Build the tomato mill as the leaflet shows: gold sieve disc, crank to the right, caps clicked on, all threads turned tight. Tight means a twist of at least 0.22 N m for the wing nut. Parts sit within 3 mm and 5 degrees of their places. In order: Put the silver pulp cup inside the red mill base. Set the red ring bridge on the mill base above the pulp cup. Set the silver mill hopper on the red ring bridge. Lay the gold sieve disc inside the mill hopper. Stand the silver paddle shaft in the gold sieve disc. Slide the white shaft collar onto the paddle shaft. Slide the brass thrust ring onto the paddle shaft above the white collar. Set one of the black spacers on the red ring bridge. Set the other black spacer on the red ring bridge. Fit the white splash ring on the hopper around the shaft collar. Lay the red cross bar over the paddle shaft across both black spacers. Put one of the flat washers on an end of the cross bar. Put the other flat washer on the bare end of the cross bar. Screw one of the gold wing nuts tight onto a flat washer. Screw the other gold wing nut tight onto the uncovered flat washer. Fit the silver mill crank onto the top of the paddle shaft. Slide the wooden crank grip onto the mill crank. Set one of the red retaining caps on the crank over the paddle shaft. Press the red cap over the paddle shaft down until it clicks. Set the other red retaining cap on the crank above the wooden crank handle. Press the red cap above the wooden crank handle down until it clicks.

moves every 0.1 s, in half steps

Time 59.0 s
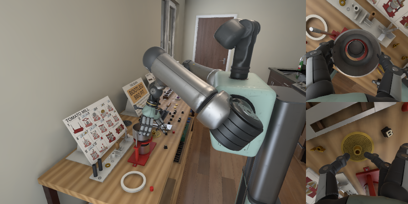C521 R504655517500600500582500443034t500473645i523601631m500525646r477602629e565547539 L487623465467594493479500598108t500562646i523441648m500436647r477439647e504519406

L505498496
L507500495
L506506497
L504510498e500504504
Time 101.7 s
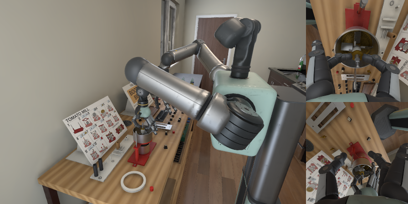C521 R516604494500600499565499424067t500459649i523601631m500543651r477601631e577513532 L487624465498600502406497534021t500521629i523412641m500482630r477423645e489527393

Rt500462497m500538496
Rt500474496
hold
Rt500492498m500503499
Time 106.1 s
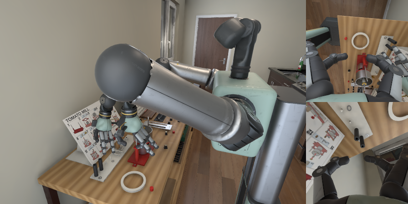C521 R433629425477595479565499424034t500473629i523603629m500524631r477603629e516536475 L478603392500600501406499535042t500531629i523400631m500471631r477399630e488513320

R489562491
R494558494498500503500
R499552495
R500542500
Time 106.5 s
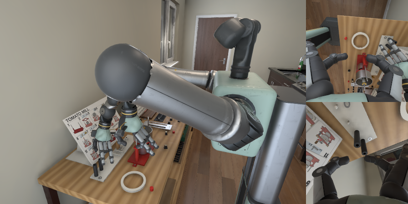C521 R431641423475594478565500424034t500473629i523603629m500524631r477603629e514545473 L478603392500600501406499535042t500531629i523400631m500471631r477399630e488513320

R502534501
R503524502
R504510500499500502500
hold
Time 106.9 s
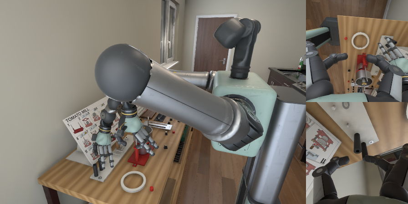C521 R431646423474594478565500424034t500473629i523603629m500524631r477603629e513549472 L478603392500600501406500535042t500531629i523400631m500471631r477399630e488513320

hold
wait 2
R502498504 L502498504
R504498505 L504498505
L504498505
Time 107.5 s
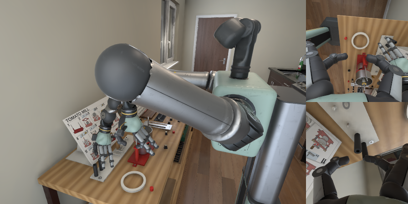C521 R431646424474594478565500424034t500473629i523603629m500524631r477603629e513549473 L478603392500600501406500535042t500531629i523400631m500471631r477399630e488513320

hold
hold
hold
R509512501
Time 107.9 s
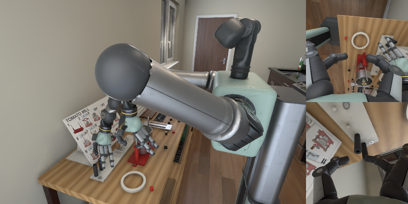C521 R431646424474594478565500424034t500473629i523603629m500524631r477603629e513549473 L479603392500600501406500535042t500531629i523400631m500471631r477399630e488513320

R514526499
R512530500
R505524503
R503514502
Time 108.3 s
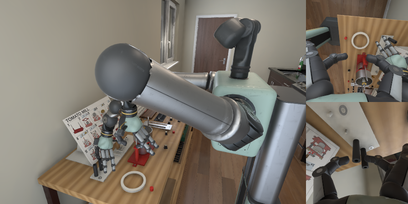C521 R433652424475594478565500424034t500473629i523603629m500524631r477603629e513552473 L478603392500600501406500535042t500531629i523400631m500471631r477399630e488513320

hold
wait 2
Rt500502500m500497500
R503498502t500506500m500493500
Rt500509500m500490500
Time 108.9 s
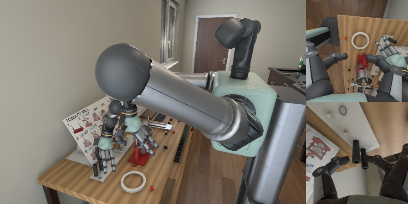C521 R433652423474594478565500424030t500475629i523603629m500522631r477603629e513553473 L479603392500600501406500535042t500531629i523400631m500471631r477399630e488513320

Rt500511500m500493500
Rt500509500m500495500
Rt500497499m500499499
Rt500497498i500498502m500494497r500498502
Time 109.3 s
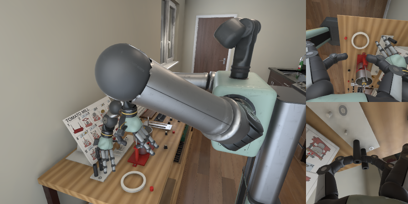C521 R433652423474594478565500424016t500483630i523603629m500516631r477603629e513553473 L479603392500600501406500535042t500531629i523400631m500471631r477399630e488513320

Rt500500497i500494505m500490495r500494505
Rt500503497
Rt500504497i500494505m500494497r500494505
R504496500t500507497i500494505m500492497r500494505
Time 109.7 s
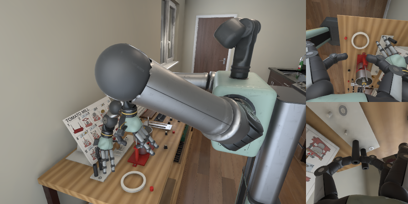C521 R433653423474594478565500424014t500480628i523597634m500512629r477597634e513553473 L478603392500600501406500535042t500531629i523400631m500471631r477399630e488513320

R504490500i500493505r500493505
R503478502t500506498i500493505m500491497r500493505
R503464502t500506498i500493504m500490496r500493504e501474498
R504444505i500493504r500493504
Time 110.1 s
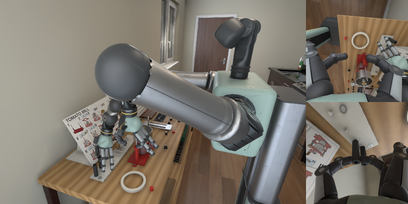C521 R433648423474594478565500424014t500481628i523589640m500512630r477589640e513550474 L478603392500600501406500535042t500531629i523400631m500471631r477399630e488513320

R506422506
R515408511498498499500i500494503m500490495r500494503
R524404518498494499500
R531406530500492500500i500496502r500495502
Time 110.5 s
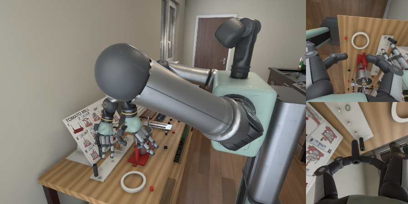C521 R435630426475594477566499425013t500481628i523582643m500512631r477582643e516537480 L478603392500600501406500535042t500531629i523400631m500471631r477399630e488513320

R542416538501492498500i500496502r500496502
R553426549499492497500e539444560
R562438557498492499500e546450568
R568452562498492499500
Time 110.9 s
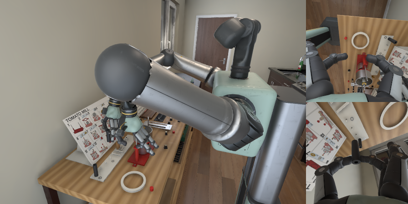C521 R446614436476594475571499429013t500481628i523578645m500512631r477578645e525524494 L478603392500600501406500535042t500531629i523400631m500471631r477399630e488513320

R570464566498492499500
R573472570499494497500
R574476568501494498500
R574478568501492498500e564482565
